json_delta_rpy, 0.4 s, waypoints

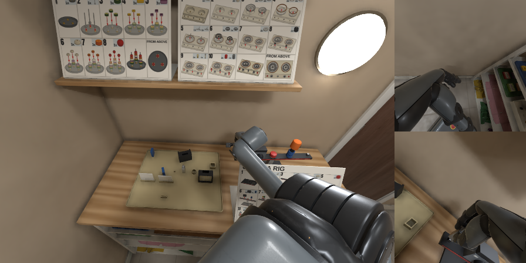R 364 -533 1092, 0 -10 -100, 73 -68 7, 10, tips 17 33 123, 24 57 124, 6 61 125, -14 43 57. L 245 303 725, 26 -76 -60, -49 -64 59, 96, tips 17 13 122, 29 -106 123, 6 -107 125, -18 -107 121. Base. Head -40 42. Camera 115 -54 1655, 57 -48 -67, -64 -77 0

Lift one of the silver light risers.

{"right": {"position": {"x": 0.1, "y": -0.4, "z": -6.1}, "rotation": {"roll": 0.0, "pitch": 0.1, "yaw": -0.1}, "grip": 0.00, "thumb": {"thumb_x": -0.1, "thumb_y": 6.4, "thumb_z": -1.6}, "index": {"index_x": 0.1, "index_y": -1.3, "index_z": -0.5}, "middle": {"middle_x": 0.0, "middle_y": -6.6, "middle_z": -2.8}, "ring": {"ring_x": 0.1, "ring_y": 0.1, "ring_z": 0.0}}, "left": {"position": {"x": -0.1, "y": 0.1, "z": 0.0}}, "base": {"forward": 0.0, "left": -0.1, "turn_left": 0.0}}
